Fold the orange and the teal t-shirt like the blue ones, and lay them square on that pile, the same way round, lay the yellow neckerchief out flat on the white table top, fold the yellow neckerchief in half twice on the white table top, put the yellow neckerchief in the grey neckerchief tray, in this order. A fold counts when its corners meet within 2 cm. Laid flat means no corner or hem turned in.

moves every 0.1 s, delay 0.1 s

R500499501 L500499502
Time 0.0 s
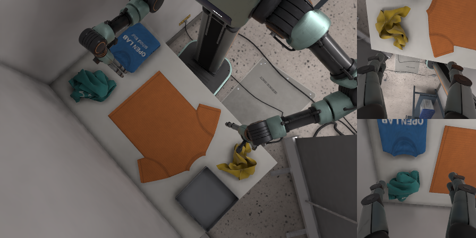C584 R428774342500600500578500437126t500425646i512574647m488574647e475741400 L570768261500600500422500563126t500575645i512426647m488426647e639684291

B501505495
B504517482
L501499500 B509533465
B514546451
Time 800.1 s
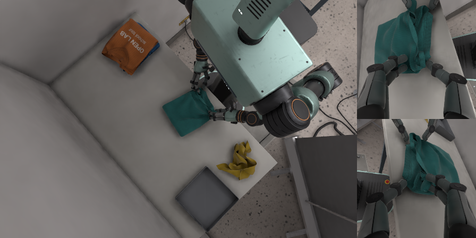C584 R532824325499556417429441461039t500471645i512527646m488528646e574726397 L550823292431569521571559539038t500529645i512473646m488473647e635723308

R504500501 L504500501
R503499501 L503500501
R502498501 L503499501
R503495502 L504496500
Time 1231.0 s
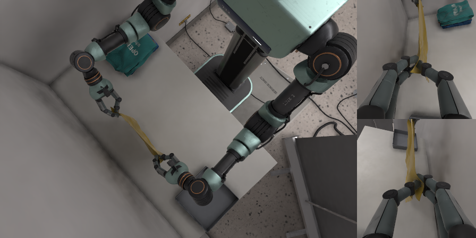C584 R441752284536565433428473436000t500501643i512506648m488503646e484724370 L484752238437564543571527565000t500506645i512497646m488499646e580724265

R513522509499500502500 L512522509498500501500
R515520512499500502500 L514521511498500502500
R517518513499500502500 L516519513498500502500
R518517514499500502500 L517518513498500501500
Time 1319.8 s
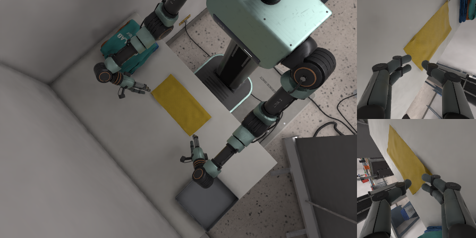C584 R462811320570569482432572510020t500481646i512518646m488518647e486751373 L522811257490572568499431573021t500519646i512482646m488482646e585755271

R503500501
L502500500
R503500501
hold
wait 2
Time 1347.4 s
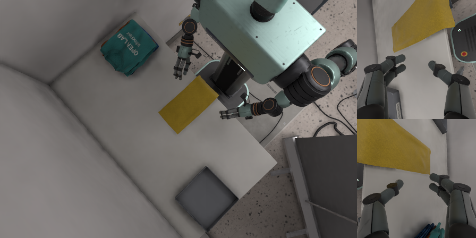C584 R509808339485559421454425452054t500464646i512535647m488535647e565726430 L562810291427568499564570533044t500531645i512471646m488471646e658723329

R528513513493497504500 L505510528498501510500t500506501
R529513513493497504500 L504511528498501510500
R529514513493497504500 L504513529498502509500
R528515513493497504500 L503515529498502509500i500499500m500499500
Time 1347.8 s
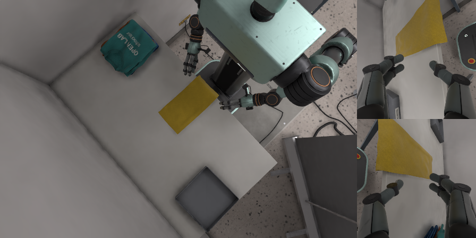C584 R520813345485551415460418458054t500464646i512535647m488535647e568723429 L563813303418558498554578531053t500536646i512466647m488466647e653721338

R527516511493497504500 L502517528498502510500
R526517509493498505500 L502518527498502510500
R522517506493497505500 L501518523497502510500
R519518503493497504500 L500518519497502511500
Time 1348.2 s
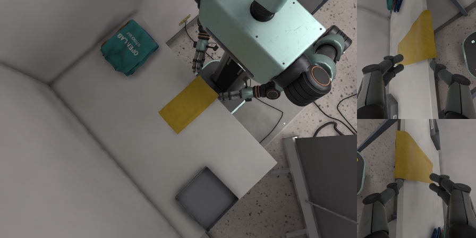C584 R531819349485541410466412466054t500464646i512535647m488535647e569725427 L563819315411546498544586527054t500536646i512465647m488465647e647724342

R514519498493497504500 L497519515498502511500
R511520494493497504500 L496520511498502510500
R509520493493496505500 L496521508498502510500
R507519493493497504500 L496520506498501510500
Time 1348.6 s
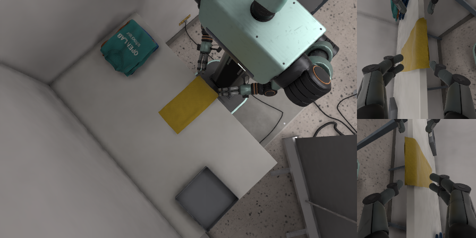C584 R536827348487530406473407474054t500464646i512535647m488535647e566733422 L561827320405532498531592523054t500536646i512465647m488465647e641733339

R503515492495498503500 L494516502499501507500
R499511490 L492511499499501503500
R497506491499499501500 L493506497
R497503494 L496504497500500500500
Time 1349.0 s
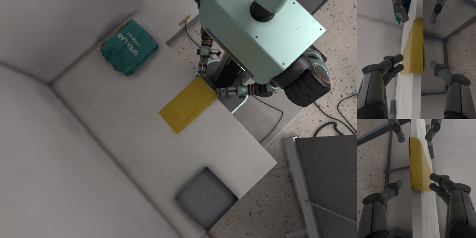C584 R536832344488524404477405479054t500464646i512535647m488535647e561741416 L557832321403524499523595520054t500536646i512465647m488465647e634742333

L499503498
hold
L501501500
hold
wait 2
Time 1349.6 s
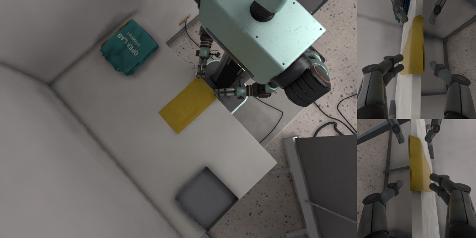C584 R536832343489524403477405479054t500464646i512535647m488535647e560742415 L556832320403524499523595521054t500536646i512465647m488465647e633743332

R501501499 L502502500
R501502499
L502502499
hold
hold
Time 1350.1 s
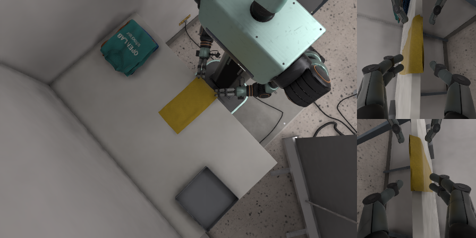C584 R535833343489524404477405479054t500464646i512535647m488535647e559743415 L557833320403524499523595521054t500536646i512465647m488465647e633743332

hold
R500500499 L500501500
R498500497 L499501498
R497500496 L497501496
R497501496 L497501495
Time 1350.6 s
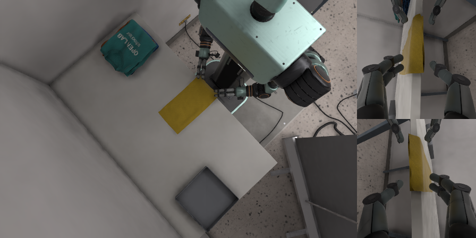C584 R535833342489524403477405479054t500464646i512535647m488535647e559743415 L556833319403524499523595521054t500536646i512465647m488465647e633743332

R497501496 L497501495
R497500496 L498501496
R497500496 L497501496
R497500496 L497500496
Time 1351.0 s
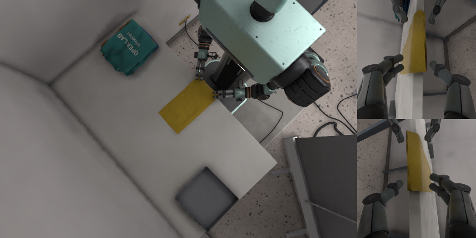C584 R533833341489524403477405479054t500464646i512535647m488535647e559743414 L554833318403524499523595521054t500536646i512465647m488465647e633744332

R497498496 L497499497
R498497497 L498497497
R500496499 L499496499
R501495500 L501496500
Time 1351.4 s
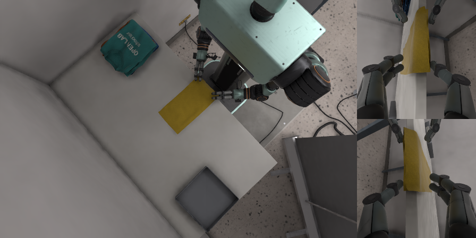C584 R531832339489524403477405479054t500464646i512535647m488535647e559743414 L553832316403524499523595521054t500536646i512465647m488465647e633744332

R502494500 L502497501
R503495501 L503497501
R503495501 L503497501
R503495502 L503496502
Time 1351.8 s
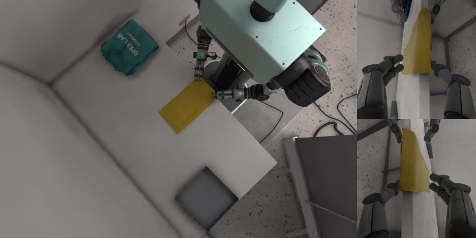C584 R532829340489524404477405479054t500463646i512535647m488535647e561741415 L553830316403524499523595521054t500536646i512465647m488465647e634742333

R503495502500500500500 L503496502
R503496502 L503495502
R503496501 L503495501
R502496500 L502495501
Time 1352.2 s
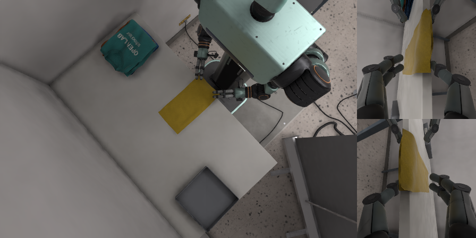C584 R532827340489524404477405479054t500463646i512535647m488535647e562739417 L554828317403524499523595521054t500536646i512465647m488465647e635740334

R502497500 L501496500
R501497499 L501496499
R500496498 L500496498
R499496498 L499497498
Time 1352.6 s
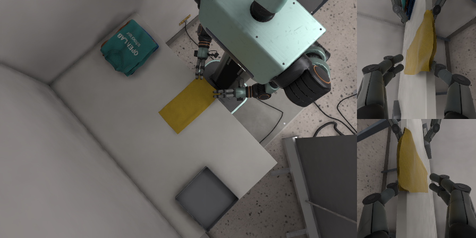C584 R532825340489524404477405479054t500463646i512535647m488535647e563738417 L554825317403524499523595521054t500536646i512465647m488465647e636739336

R499497498 L499497498
R499497498 L500497499
R500497499 L501497500
Rt500501500
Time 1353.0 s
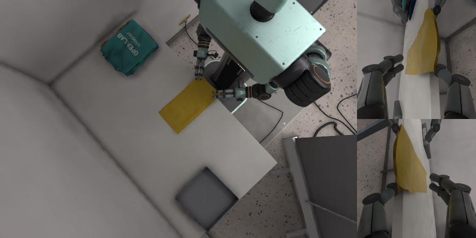C584 R532824340489524404477405479055t500463646i512535647m488535647e564737418 L553824316403524499523595521054t500536646i512465647m488465647e637738336

R501499500
L501501499
hold
Rt500502500
hold
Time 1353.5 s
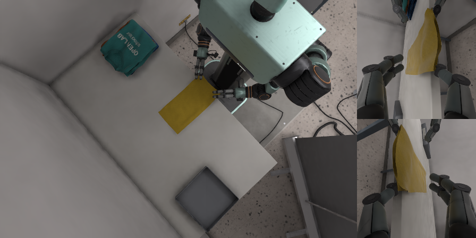C584 R532823340489524404477405479055t500463646i512535647m488535647e564737418 L553823316403524499523595521054t500536646i512465647m488465647e637738337

Rt500506500i500495500m500495500 Lt500495500i500505500m500505500
R501502499 L501502501
R502503500i500495500m500495500 L502503501t500495500i500505500m500505500
R501503500t500506500i500495500m500495500 L502504500t500495500i500505500m500505500
R501503500t500506500i500495500m500495500 L502504500t500495500i500505500m500505500
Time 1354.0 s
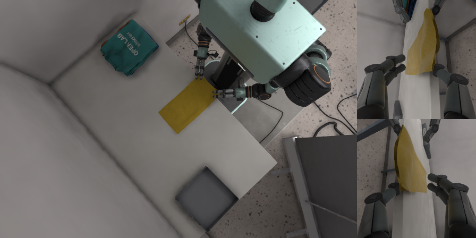C584 R532824340489524404477405479046t500467646i512530647m488530647e564737418 L553824317403524499523595521045t500532646i512470647m488470647e637738337

R502503500t500506500i500495500m500495500 L502504500t500495500i500505500m500505500
R502503500t500506499i500495500m500495500 L501504501t500495500i500505500m500505500
R502504499t500506499i500495500m500495500 L501504501t500494500i500505500m500505500
R501504500t500506499i500495500m500495500 L501504501t500494500i500505500m500505500
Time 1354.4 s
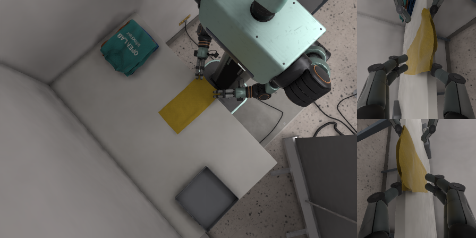C584 R532825340489524404477405479035t500472646i512525647m488525647e563738418 L554825317403524499523595521035t500527646i512475647m488475647e636739336

R501504500t500505500i500495500m500495500 L502504500t500494500i500505500m500505500
R501504500t500505500i500495500m500495500 L502504500t500494500i500505500m500505500
R502503500t500505500i500495500m500495500 L501504500t500494500i500505500m500505500
R502503500t500505500i500495500m500495500 L501504500t500494500i500505500m500505500
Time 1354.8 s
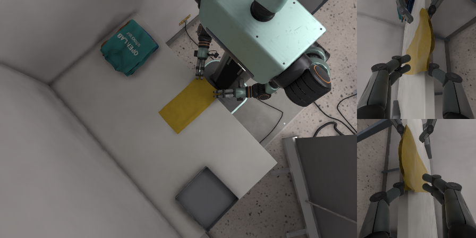C584 R533826340489524404477405479025t500478645i512519647m488519647e563739417 L554827317403524499523595521023t500521646i512481647m488481647e636739335

R502504500t500505500i500495500m500495500 L501503500t500494500i500505500m500505500
R502504500t500505500i500495500m500495500 L501503500t500494500i500505500m500505500
R502504500t500505500i500495500m500495500 L501504500t500493499i500505500m500506500
R501503500t500505500i500495500m500495500 L501504500t500493499i500505500m500506500
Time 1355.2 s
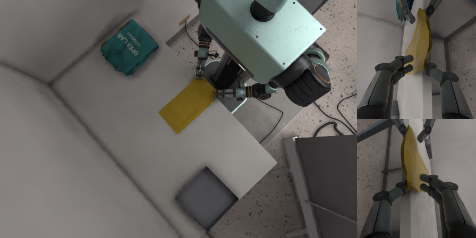C584 R533828341489524404477405479014t500483646i512514647m488514647e562739417 L554828317403524499524595521013t500516646i512486647m488486647e635740335

R501503500t500505500i500495500m500494500 L501504500t500493499i500505500m500506500
R502503500t500505500i500495500m500494500 L501503500t500493500i500505500m500506500
R502504500t500506500i500495500m500494500 L501504500i500505500m500506500
R502504500t500506500i500495500m500494500 L501504500t500494500i500506500m500506500
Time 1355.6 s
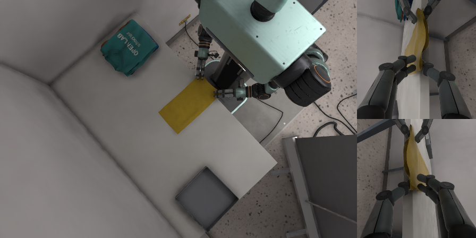C584 R533829341489524404477405479003t500487646i512508647m488508647e562740416 L555829318403524499523595521001t500510646i512492647m488493647e635741334

R501503500t500506500i500495500m500494500 L501504500t500493499i500506499m500506499
R501503500t500506499i500494499m500494499 Lt500497499i500507499
Rt500503499i500498499m500496499 Lt500489495i500507497m500509496
Rt500515493i500488495m500487494 Lt500478488i500516492m500518491
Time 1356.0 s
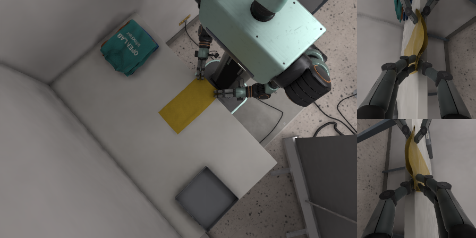C584 R534830341489524403477405479000t500490647i512506648m488506649e561741416 L555830318403524499523595521000t500510648i512494648m488494648e634741333

Rt500525486i500480490m500478489 Lt500469481i500523487m500525486
Rt500532480i500475486m500473484 Lt500467479i500524486m500527485
Rt500531480
hold
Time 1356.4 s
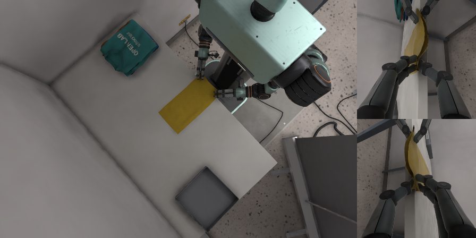C584 R534830341489524403477405479000t500492646i512505647m488505648e561741416 L555830318403524499523595521000t500509647i512495647m488494648e634741333

hold
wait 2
R501500499501500499500 L501500499501501500500
R501497499502500498500 L500497499502502499500
R500493498503500497500m500474485 L500493499504503498500
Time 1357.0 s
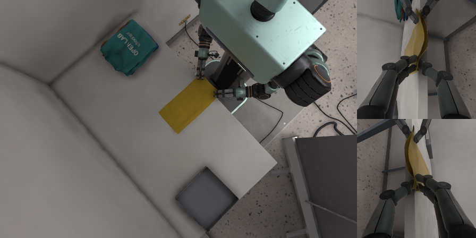C584 R534829341489524403477405479000t500492646i512505647m488505648e561741416 L555830318403524499523595521000t500509647i512495647m488494648e635741333

R500488498504500496500 L500488498505504497500
R499485497505500493500t500526484i500478488m500477487 L498485496508504495500
R497483496507500489500t500521488i500482491m500482490 L497484495511503494500t500469481i500522488m500524486
R494482493507500488500t500515493i500487494m500486494 L495483493513502493500t500475486i500517491m500520490
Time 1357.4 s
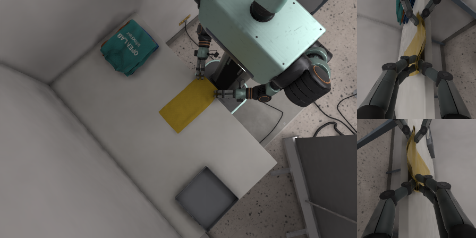C584 R533825340491530405471408474000t500493645i512505647m488504647e565736419 L554825317404529506529592527000t500509647i512495647m488494648e638738335

R492483492507500488500t500514493i500488494m500487494 L493483491513502492500t500481490i500513494m500515493
R490483490507500487500 L490484489513503492500t500482491i500512494m500514493
R489484489507500487500 L489485488513503493500
R489484488507501487500 L489485488513501493500
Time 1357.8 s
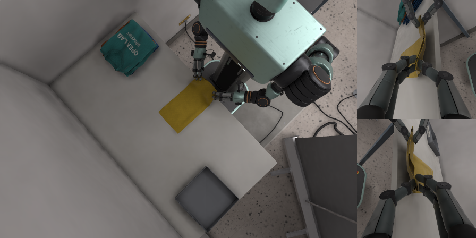C584 R529818337497541409455418465000t500493646i512505647m488504648e568730422 L551818314408537515540582541000t500509647i512495647m488494648e642734337

R490484489507502487500 L491485488513500492500
R491485490506503487500 L492486489513499492500
R491486490506503487500 L491486489513499492500
R490486489507502487500 L490486489513499492500
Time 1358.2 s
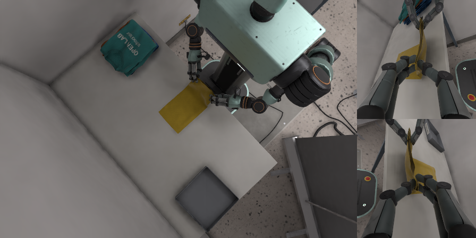C584 R524811333504549413440431458000t500493646i512505647m488504648e569729423 L546812309413543524549568555000t500509647i512495647m488495648e643734335

R489486488507502487500 L489487489513499492500
R489488488507503487500 L489488488513498492500
R490489488507503487500 L489489488513498492500
R490490488507503488500 L490491488513498491500
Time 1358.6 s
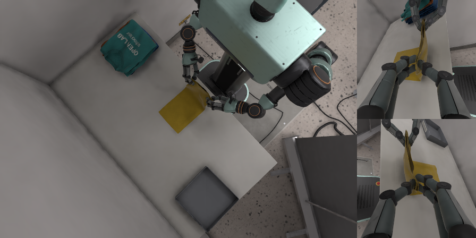C584 R520806328510556418428448455000t500493646i512505647m488504648e567732422 L541806305418548531555551567000t500509647i512495647m488495648e641737333

R491492489507504488500 L491493489512498491500
R490493489508504488500 L491494489511497491500
R490494489508504488500 L491494490511497490500
R490494489508504488500 L490494489511497490500
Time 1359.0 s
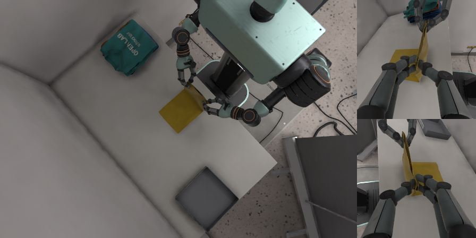C584 R515802324517563424418466454000t500493646i512505647m488504648e563738418 L536803300423553537558531576000t500509647i512495647m488495648e638743328

R490495488508504488500 L489495488512496490500
R490496488508504488500 L490497489511496490500
R491497488508503488500 L491497489511497490500
R491498489509503489500 L491498489510497490500
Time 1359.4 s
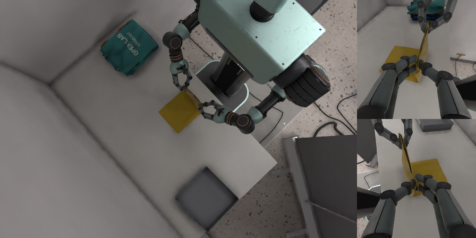C584 R510800320524568430411486456000t500493645i512505647m488504648e557746412 L532801296430557542557510582000t500509647i512495647m488495647e632748323

R491500489509504489500 L490500489510497490500
R491501489509504489500 L490502490509496489500
R491503489509504489500 L491503489509496488500
R491504489510503490500 L491504489509497488500
